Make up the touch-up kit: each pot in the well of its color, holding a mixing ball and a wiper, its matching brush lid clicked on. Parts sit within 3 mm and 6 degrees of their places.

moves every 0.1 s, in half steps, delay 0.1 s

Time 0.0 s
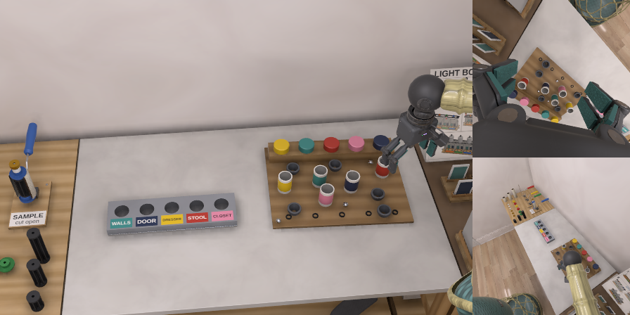C549 R612814526500600500411500454112e723743480

hold
B505500502
B516500509
R497502504 B531500517
B544501524
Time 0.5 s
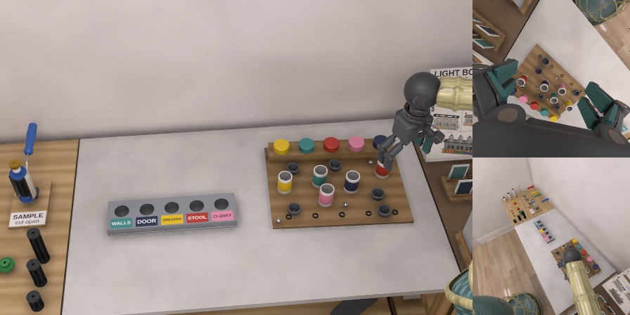C549 R605813531500600501412500452112e716743489

R493504505 B552501528
B555501529
B554501529
B548501526
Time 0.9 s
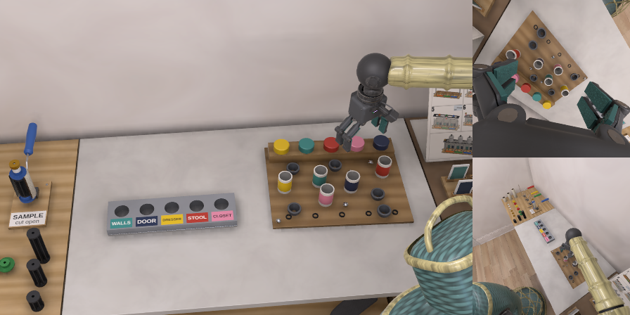C549 R577814550500600500417500445112e692742517

B536501519
R505496495 B521500511
hold
hold
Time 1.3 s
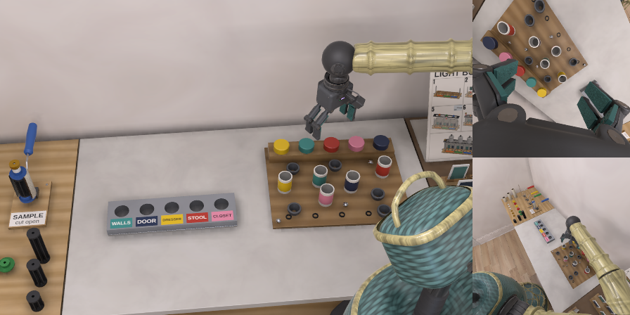C549 R565814557500600500419500442112e681743528

hold
hold
hold
hold
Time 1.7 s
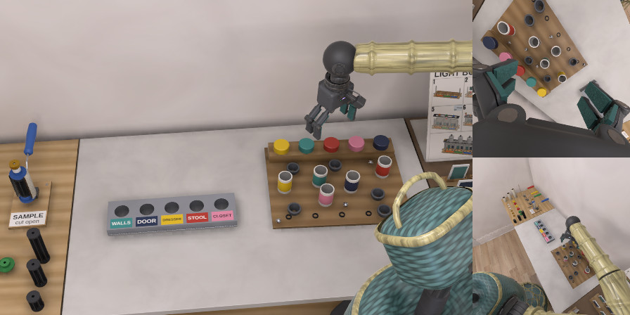C549 R565814557500600500419500442112e681743528

hold
hold
hold
R501500496500492500460
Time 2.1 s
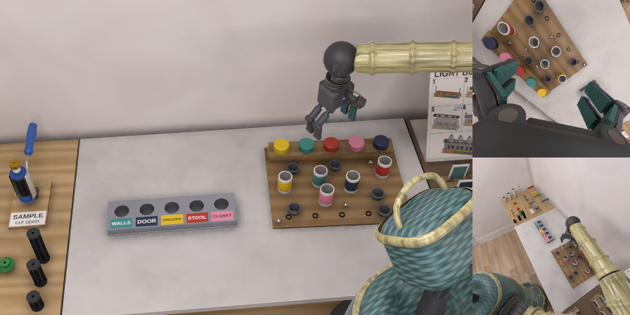C549 R565814557500600500419500442112e682743528

R501500494500482500460
R502502490500470500460
R504504487500456500463
R505508483500446500500e514526513
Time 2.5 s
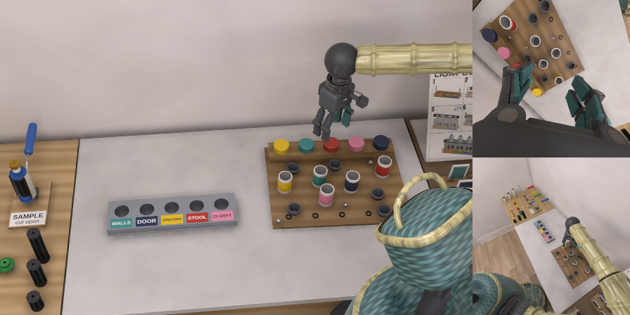C549 R566815555500600500434500425060e683745529

R505514483500442500500e514530515
R505526483500440500500e514530515
R505538481500440500500e512532514
R505556481500442500500e511538518
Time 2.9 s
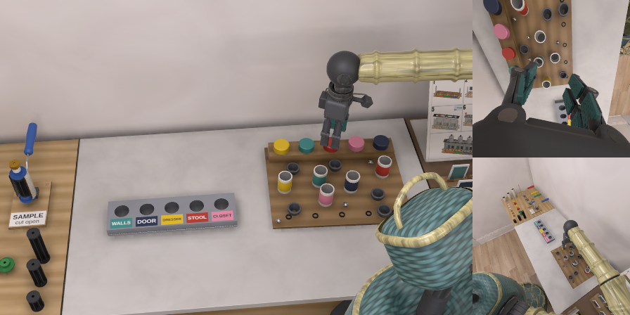C549 R567820551500600500473500404060e686751532

R507576483500444500500e508542522
R504594487498458500500e502540525
R502604490498472500500e495540526
R501604494500486500500e492536523
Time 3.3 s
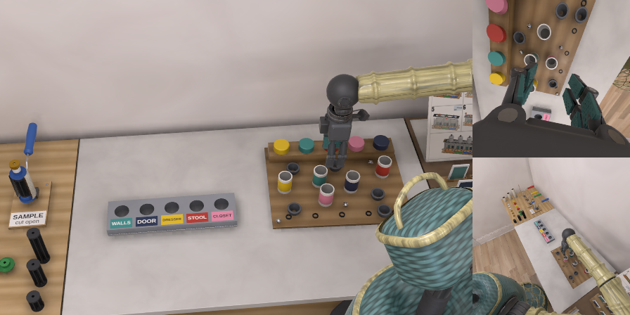C549 R569840549500600500506500400060e686760537

R500598498e490532521
R500582498
R500564498500500502500
R498542498
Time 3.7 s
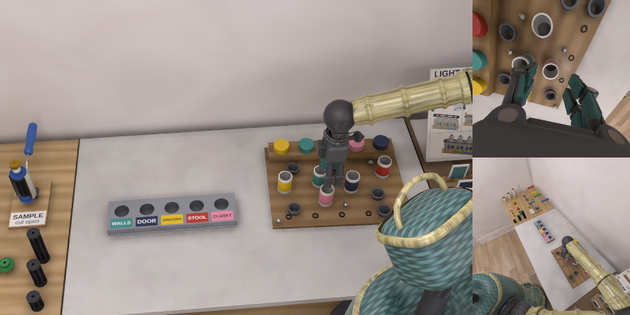C549 R569858548500600500508500400060e684766541

R500524498
R500510500
R498502500
hold
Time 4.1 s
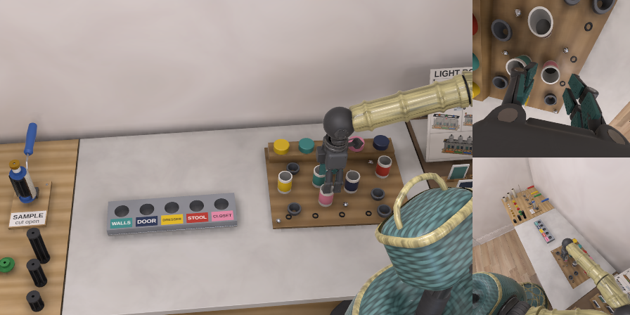C549 R569862548500600500508500400060e683766542

hold
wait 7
R498512500
R498528500
R498544500500500498500e487516514
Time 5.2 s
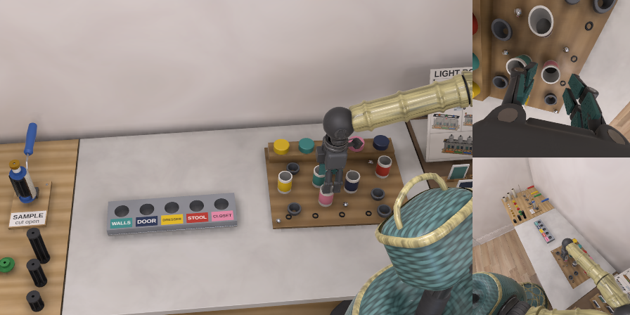C549 R568864548500600500508500400060e682767543

R500550500
R500540500
R500526498
R500512498
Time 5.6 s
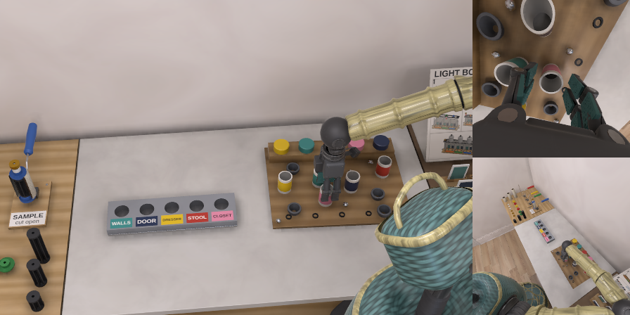C549 R568873549501600500508500400060e679770545

hold
hold
R498500500500500500475
hold
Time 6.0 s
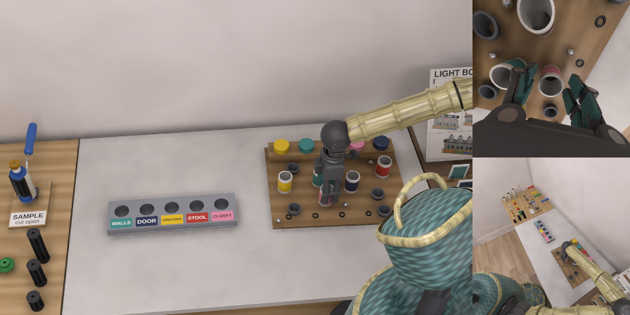C549 R569874548500600500508500400060e679770545

hold
hold
hold
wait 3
R500488498
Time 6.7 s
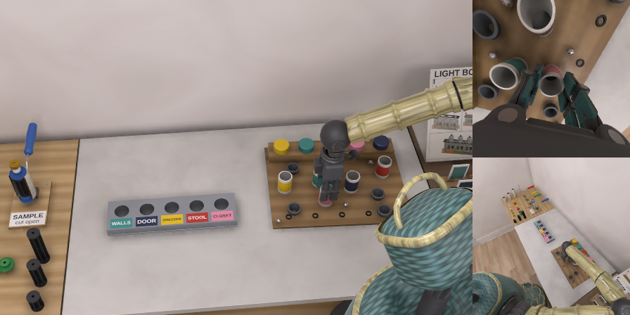C549 R568874548501600500508500400039e679770545

R496474499
R480456498e492484497
R458448495
R430454494
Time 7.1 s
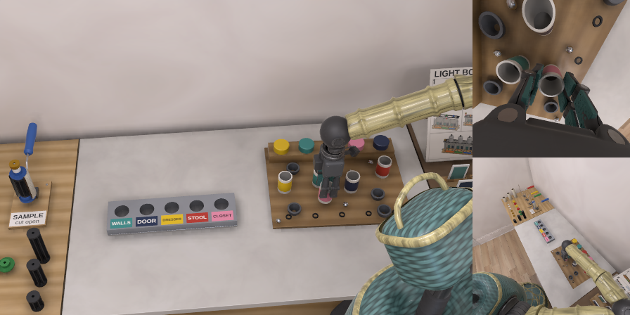C549 R566868548500600500508500400039e677766544

R408468492e408464514
R398482492e400472517
R398492492e396478514
R398496492e396484512
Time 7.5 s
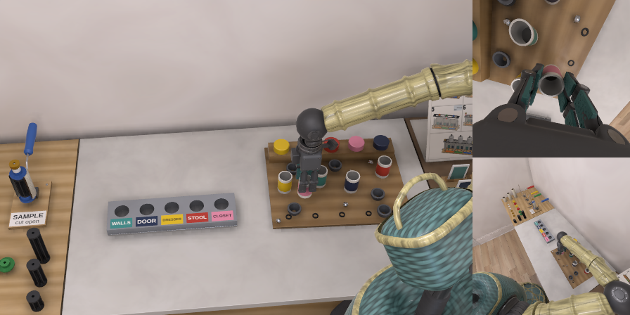C549 R546861547501600500508500400039e655759547

R396498492e397490508
R396500494502500502500e397494506
R396500492e400498503
R398500492e401500499
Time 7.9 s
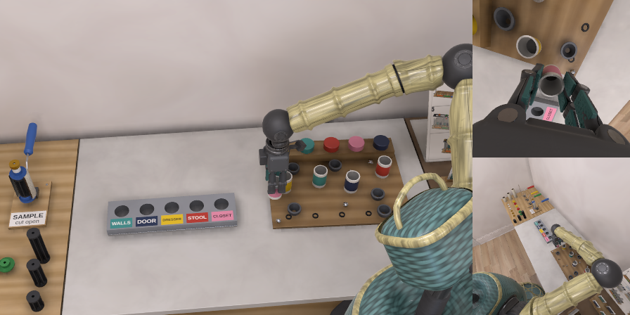C549 R523861545501600500508500400039e631757549

R398500492e403504495
R404500493e410508494
R410500494e416508491
R428500495e432510492
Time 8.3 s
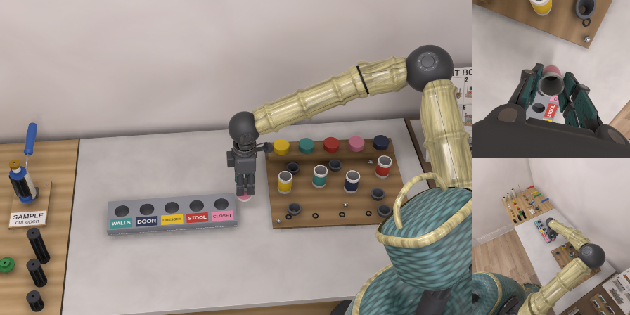C549 R501861543501600500508500400039e611759547

R444500496
R462500497
R478500500
R490498500
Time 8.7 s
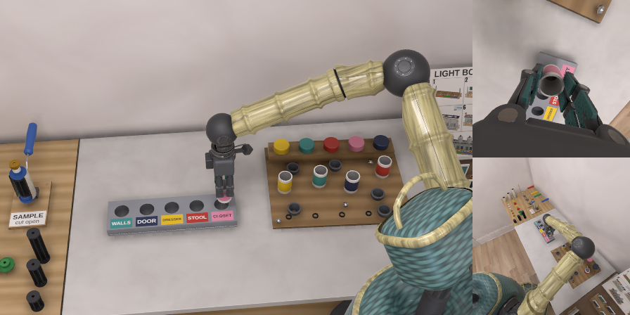C549 R490861542500600500508500400039e602760546

hold
hold
hold
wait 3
R500506500
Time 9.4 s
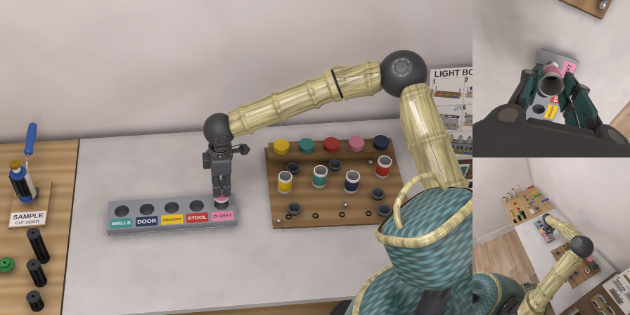C549 R489861542500600500508500400039e602760545

R500516500
R498526498
R498532498
R500532500
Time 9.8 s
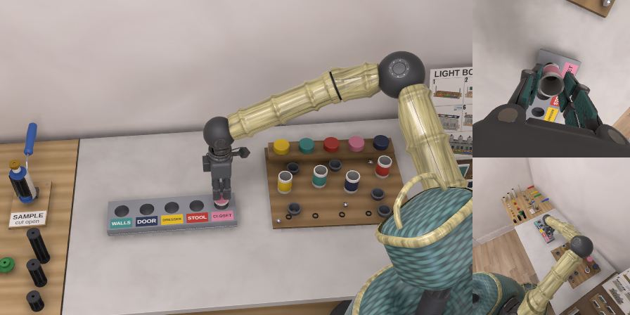C549 R489866542500600500508500400039e600762546

R500528500
R500526500
R500524500
R500520500
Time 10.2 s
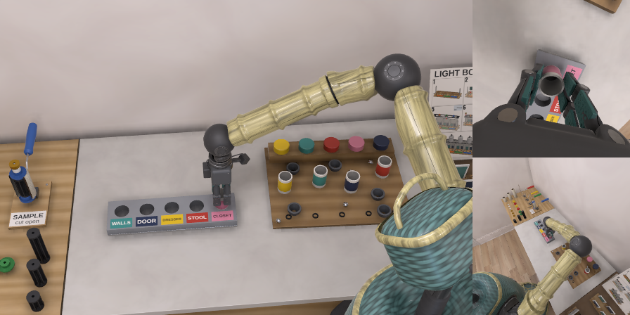C549 R489872542500600500508500400039e599764546

R500518500
R500512498
R500506498
hold
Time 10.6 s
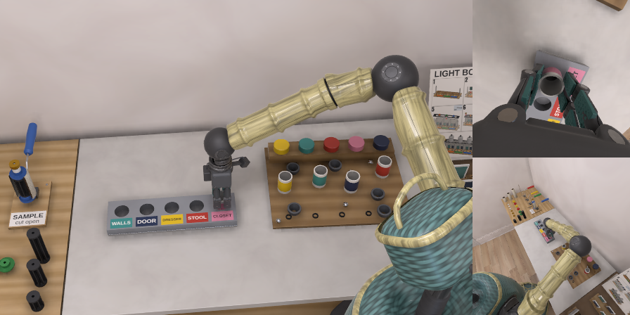C549 R489875542500600500508500400039e598765547

hold
R500502498500500500521
hold
R500498498
R500492500
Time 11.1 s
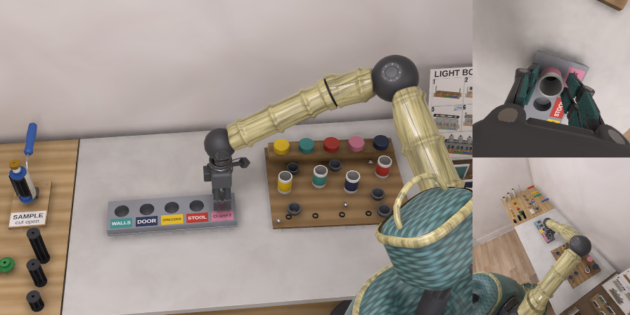C549 R489875542500600500508501400060e598765547

R500484500
R500472500
R502448500e515480495
R511430504e527474495
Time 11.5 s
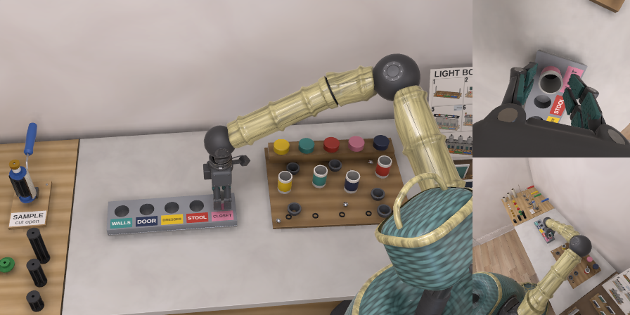C549 R490870542500600500508500400060e600762546

R544444516e555474502
R576472528e579484510
R595492537e593494515
R599498538e595498513
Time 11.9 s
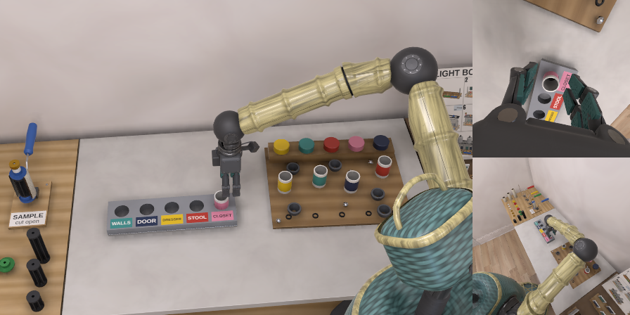C549 R501860547499600501508501400060e616758547

R597500536e594504511
R595500535e594506507
R593502535e589508504
R583504533e579508502
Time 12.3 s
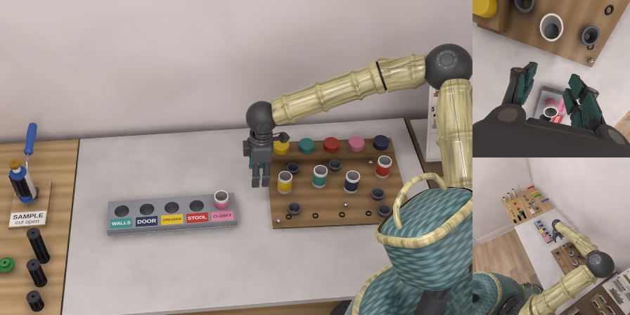C549 R522860555499600501508501400060e637759549

R566506526e563510501
R551508519
R534512512
R517510507
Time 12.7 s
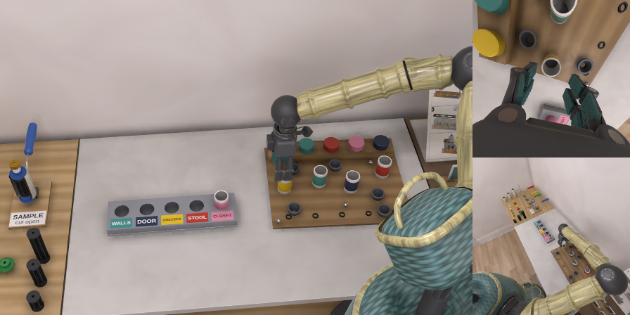C549 R537862560499600500508500400060e649761549

hold
hold
hold
hold
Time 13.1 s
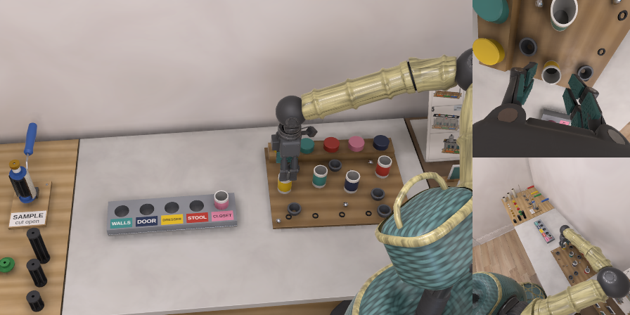C549 R538863561500600500508500400060e649761549

R500500500
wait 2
R500512498
R500526498498500500500
R500540500
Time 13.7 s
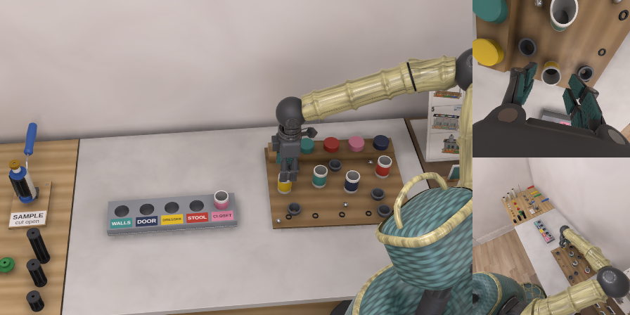C549 R538866561500600500508500400060e649762550

R500546500e490522510
R498538500e492520509
R500522498500500500475e495512505
R500510498e498502502
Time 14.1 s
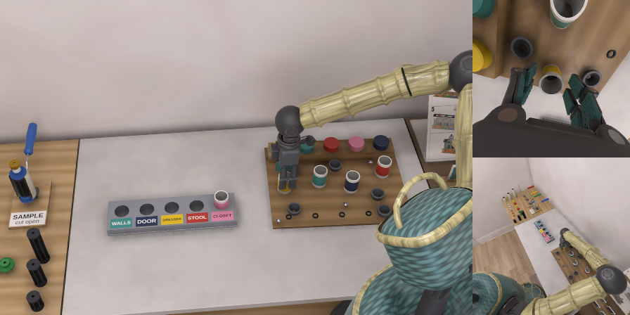C549 R538874561500600499508499400057e647765551

Re500502502
R498502500
hold
R500502500502500500495
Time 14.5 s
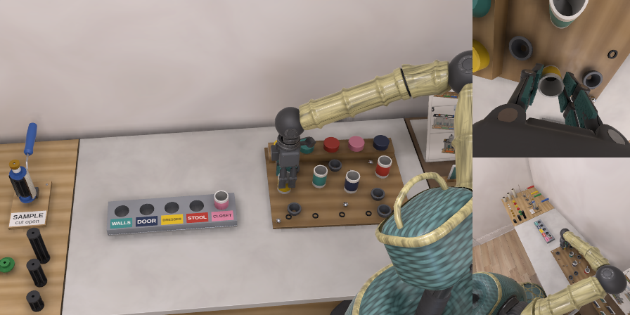C549 R538875561500600499508499400040e647765552

hold
R500502500500500500500
hold
R500500500
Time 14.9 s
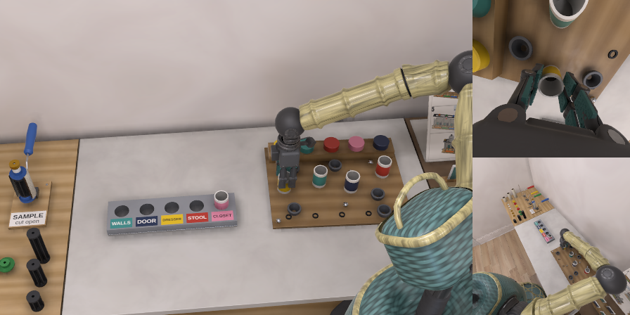C549 R538875561500600500508500400040e647765552

R500488500
R496474499
R487448496
R473430491e490474488
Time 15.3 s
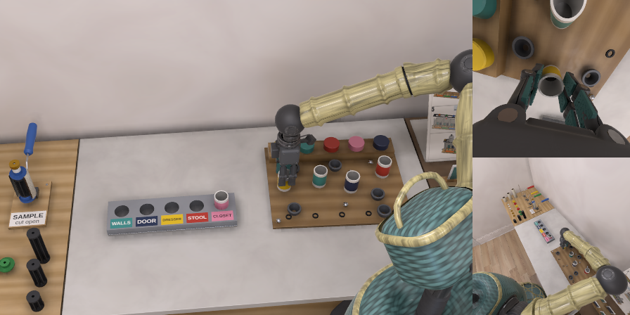C549 R537869561500600500508500400040e647762550

R446432486e463474491
R420448480e432474492
R403466475e412480494
R397478474e403490495
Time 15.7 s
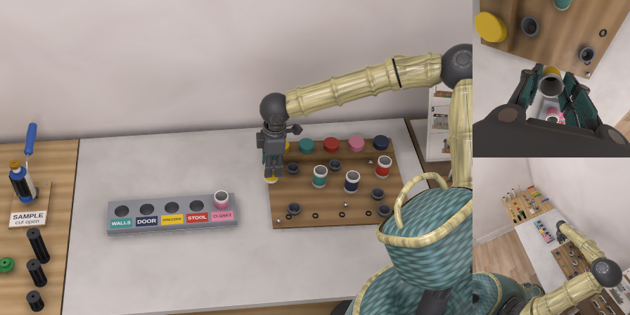C549 R521857557500600500508499400040e634757548

R399488474e404494493
R399496474e402500491
R397500474e402504489
R395500473e403508485
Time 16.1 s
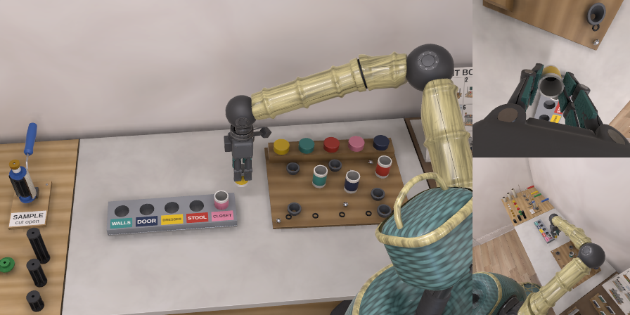C549 R499855551501600499508499400040e612757546

R397500474e404512483
R397500474e404514479
R397502474e405516477
R399504474502500500500e405522475
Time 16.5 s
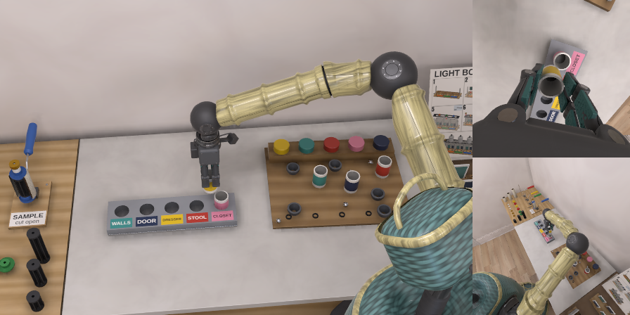C549 R476855545501600499508499400040e590760542

R403508477e410524472
R410512478e418526471
R428516483e433526476
R446520486e450524483
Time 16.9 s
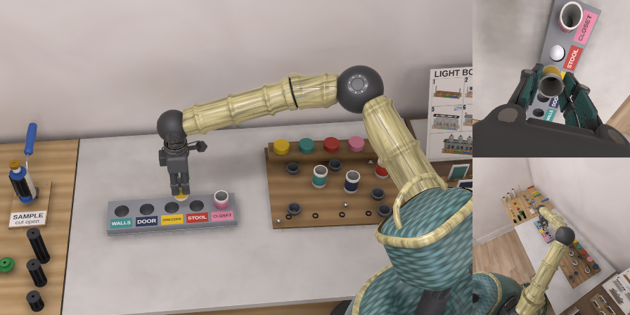C549 R457858540501600500508500400040e572766535

R469520492
R486516498
hold
hold
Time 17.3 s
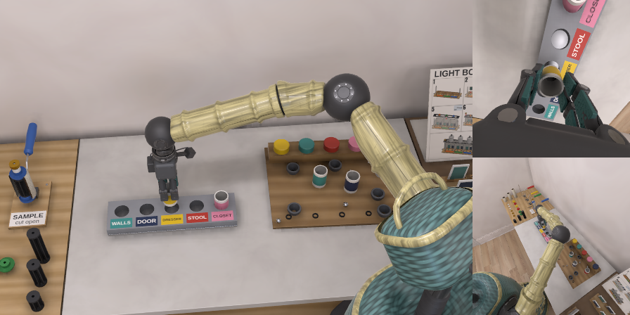C549 R452861539501600500508500400040e567769534

hold
hold
R500500500
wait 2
R500506498
R502516498
R502526498
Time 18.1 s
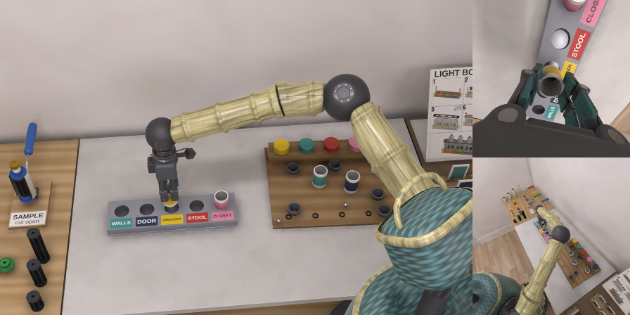C549 R452863539501600500508500400040e567769534

R502532500
R502532500
R500528500
R500524498
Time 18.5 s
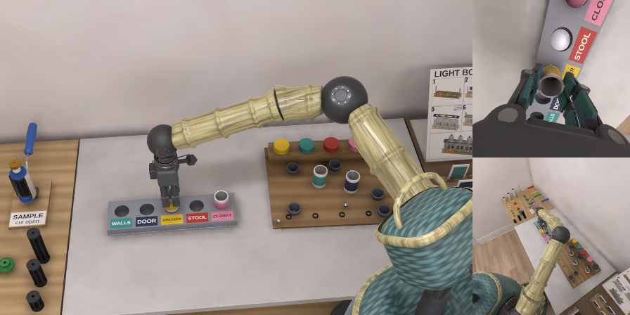C549 R453870539501600500508500400040e566772535

R500522498
R500522500
R500520500
R500512500
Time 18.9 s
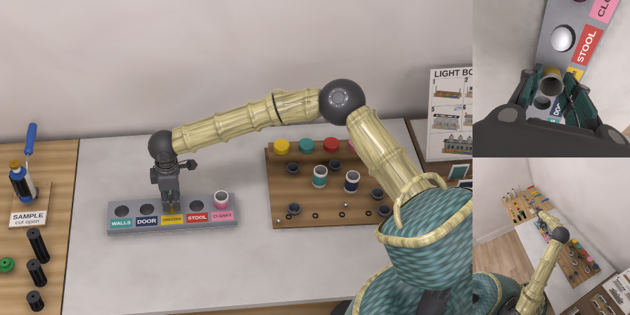C549 R453875539501600500508500400040e565774535

hold
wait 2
R500502498500500500520
R500500498
R500498500
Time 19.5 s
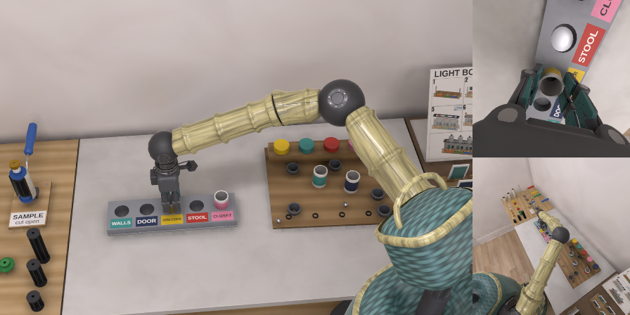C549 R453875539500600500508500400050e565774535

R500492500
R500484500
R502470500
R510448502
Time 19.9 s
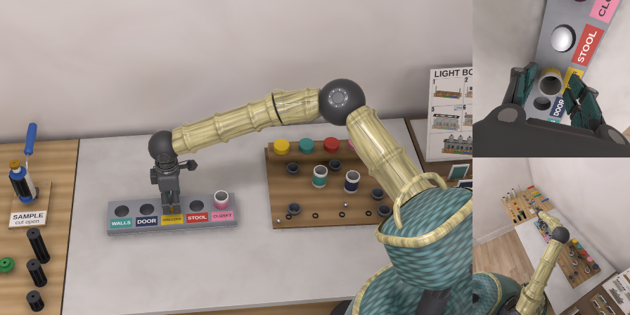C549 R453873539500600500508500400060e566772535

R526432505e537464507
R559446512
R590470522
R605488527e598470534
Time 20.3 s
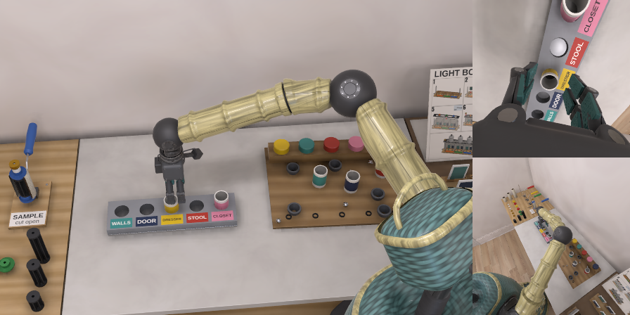C549 R462861541500600501508500400060e578763538

R607496525e600478532
R605502525e597482527
R605500525e599482524
R607498525e600486522
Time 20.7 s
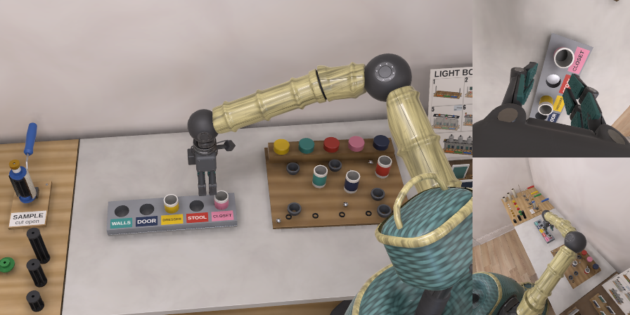C549 R485860547500600500508500400060e600758544

R605500525e598490518
R605500525e599492514
R605500527e600494510
R605500525e602498508
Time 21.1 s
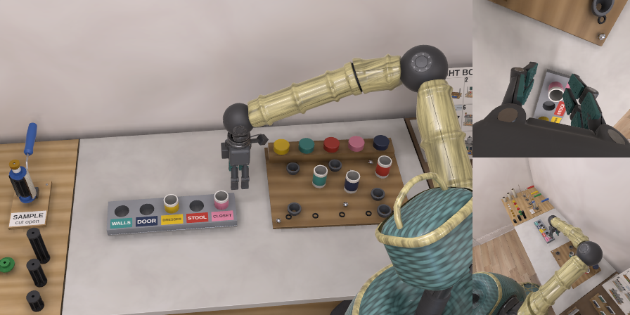C549 R508860552500600500508500400060e623757547

R605500525e601500504
R603500526e602502500
R603500526e604508498
R603500524e604516496
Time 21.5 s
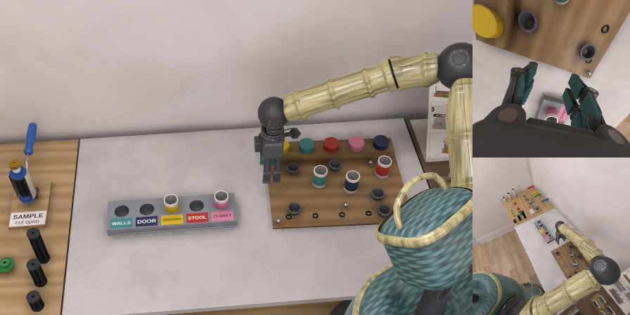C549 R531860558500600500508500400060e645757548

R605502525
R597502523
R591504522
R576506518500500500500e575526489
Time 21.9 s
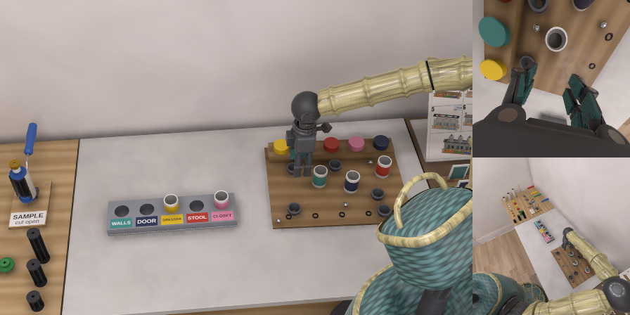C549 R553861564500600500508500400060e667761545

R558508514
R537510511
R519510505
hold
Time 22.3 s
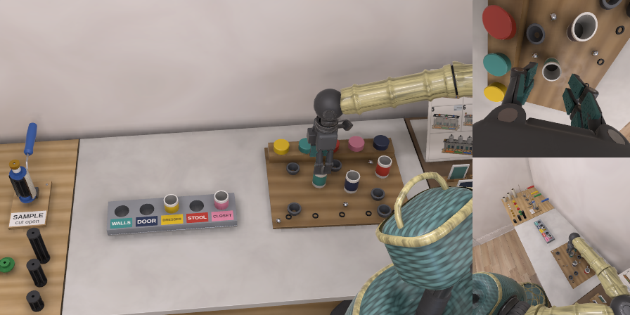C549 R565863567499600500508500400060e677765544

hold
hold
hold
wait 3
R500512498
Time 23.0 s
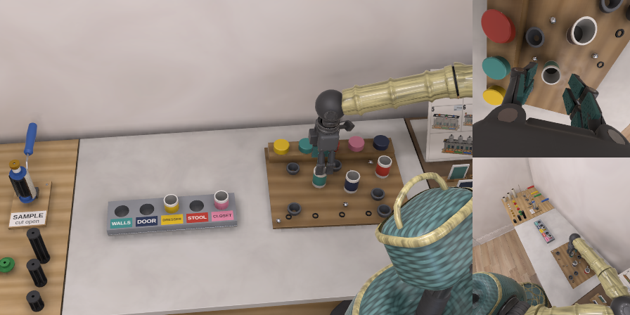C549 R565863567500600500508500400060e677765544

R500526498
R500540500
R500544500e492518511
R500536500
